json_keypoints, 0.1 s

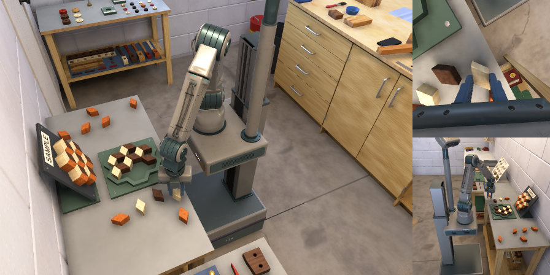R 336 322 47, 1 0 -100, -91 41 0, 30. Base. Camera 532 963 993, -31 -64 -71, -91 42 2
{"arm": {"points": [335.7, 321.8, 166.9, 359.0, 311.9, 47.0, 313.7, 332.3, 46.8]}, "base": [0.0, 0.0, 0.000]}

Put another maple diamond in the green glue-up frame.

{"arm": {"points": [345.0, 298.1, 194.7, 364.4, 289.6, 74.8, 326.8, 307.2, 74.7]}, "base": [0.1, 0.0, 0.000]}
